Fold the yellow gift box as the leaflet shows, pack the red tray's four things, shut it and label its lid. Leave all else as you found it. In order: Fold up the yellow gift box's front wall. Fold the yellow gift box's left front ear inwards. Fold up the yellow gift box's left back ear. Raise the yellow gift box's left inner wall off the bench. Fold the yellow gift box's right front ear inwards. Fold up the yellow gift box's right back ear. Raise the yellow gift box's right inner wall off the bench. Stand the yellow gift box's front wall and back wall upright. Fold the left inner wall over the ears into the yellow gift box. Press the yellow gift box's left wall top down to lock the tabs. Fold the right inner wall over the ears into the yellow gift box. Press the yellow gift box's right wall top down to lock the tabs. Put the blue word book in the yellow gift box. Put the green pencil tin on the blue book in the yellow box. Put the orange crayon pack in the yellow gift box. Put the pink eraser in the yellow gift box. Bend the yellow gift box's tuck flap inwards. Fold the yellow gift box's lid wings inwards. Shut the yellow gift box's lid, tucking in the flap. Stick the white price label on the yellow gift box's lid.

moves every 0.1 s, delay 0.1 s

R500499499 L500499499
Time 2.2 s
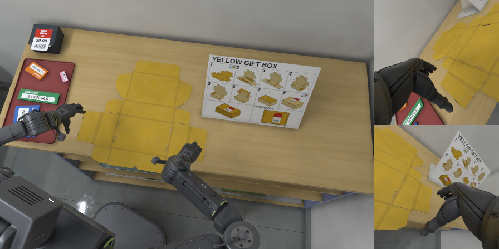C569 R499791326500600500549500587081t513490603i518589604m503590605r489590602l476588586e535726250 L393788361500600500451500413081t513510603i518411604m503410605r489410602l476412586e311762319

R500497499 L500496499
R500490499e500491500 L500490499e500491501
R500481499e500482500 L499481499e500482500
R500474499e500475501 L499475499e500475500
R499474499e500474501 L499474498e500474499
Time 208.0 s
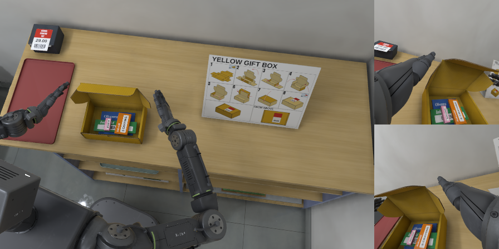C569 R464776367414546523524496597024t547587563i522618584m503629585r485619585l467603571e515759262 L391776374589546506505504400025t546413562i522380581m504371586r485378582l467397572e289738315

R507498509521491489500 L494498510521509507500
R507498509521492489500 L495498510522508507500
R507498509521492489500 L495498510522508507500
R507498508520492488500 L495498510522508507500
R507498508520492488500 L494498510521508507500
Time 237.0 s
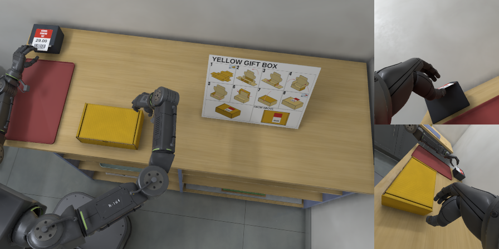C569 R458790372496600496410498544041t512513604i517565605m504566605r490566602l477568592e473743292 L334804449549545575496587450027t513480604i517440605m504441605r490440602l477438592e310797332

L501504521
L501501520
L500499514
hold
hold
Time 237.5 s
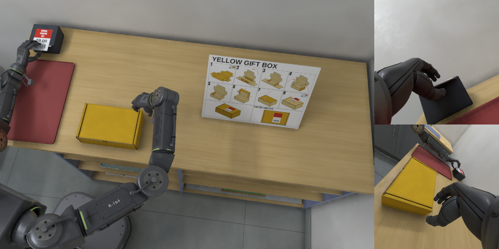C569 R458790372496600496410498544041t512513604i517565605m504566605r490566602l477568592e473743292 L335807458548545575496587450027t513480604i517440605m504441605r490440602l477438592e313790343

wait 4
L499500499
hold
hold
hold
Lt500498500i500502500m500503500r500504500l500503500
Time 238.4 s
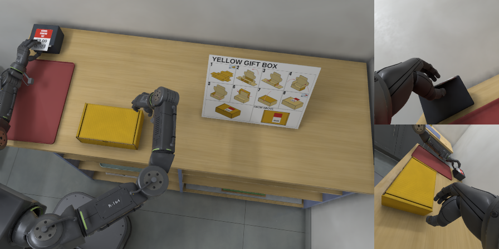C569 R458790372496600496410498544041t512513604i517565605m504566605r490566602l477568592e473743292 L334807458548545575496587450027t513480604i517440605m504441605r490440602l477438592e313790343

Lt500496500i500505500m500505500r500506500l500505500
Lt500496500m500505500r500506500l500505500
Lt500496500i500505500m500505500r500506500l500505500
Lt500497500i500505500m500505500r500506500l500505500
Lt500497500i500505500m500505500r500506500l500505500
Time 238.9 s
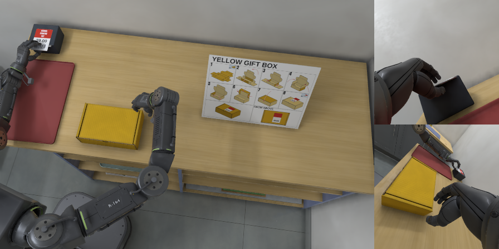C569 R458790372496600496410498544041t512513604i517565605m504566605r490566602l477568592e473743292 L334807458548545575496587450016t513475604i517447605m504448605r490449603l476445592e313790343

Lt500497500i500505500m500505500r500506500l500505500
Lt500496500i500505500m500505500r500501499l501505500
Lt500496500i500505500m500505500l501505500
Lt500496500i500505500r500500499l500505500
Lt500496500i500506500m500501499l500505500
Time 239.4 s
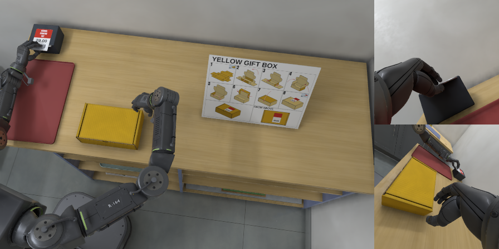C569 R458790372496600496410498544041t512513604i517565605m504566605r490566602l477568592e473743292 L334807458548545575496587450005t513471604i517453606m504453606r489451602l477452592e313790343

Lt500499500i500504500m500503499
Lt500495498i500502498m500504498r500501500l500503500
Lt501489496i500504497m500506497l501502499
Lt501485495i499506497m500507497r500502499l501502499
Lt501487495
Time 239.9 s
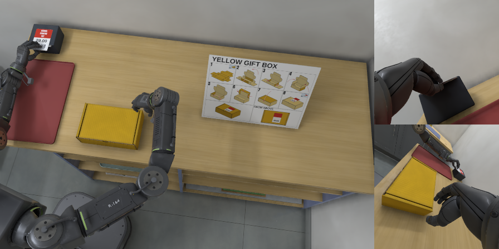C569 R458790372496600496410498544041t512513604i517565605m504566605r490566602l477568592e473743292 L334807458548545575496587450001t513468604i518457604m504453606r489451602l477455592e313790343

Lt501489496r500502499
Li500506497
hold
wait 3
L499501499
L499495497
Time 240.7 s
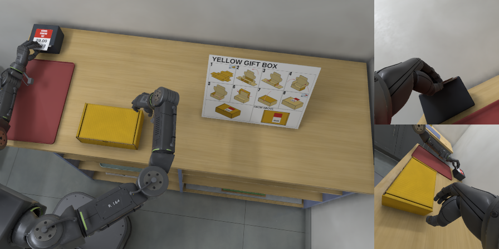C569 R458790371496600496410498544041t512513604i517565605m504566605r490566602l477568592e473743292 L334807458548545575496587451000t513467603i517457604m503453606r489452602l477455592e313790343

L499489495
L498481491m500508496
L498473487
L498467483m500505498e484511482
L499464483t500495498i500505498m501502499r500499500
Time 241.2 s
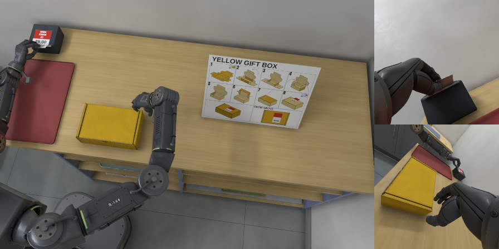C569 R458790372496600496410498544041t512513604i517565605m504566605r490566602l477568592e473743292 L334802456548546575496586450000t513466603i518457604m503457605r489453601l477457591e310793339

L502464481
L507465477t500494498
L518471470t500492497i499506498
L529477463501501498500t501491497m500503499
L538484459501501497500t501490497i499507498e446483497
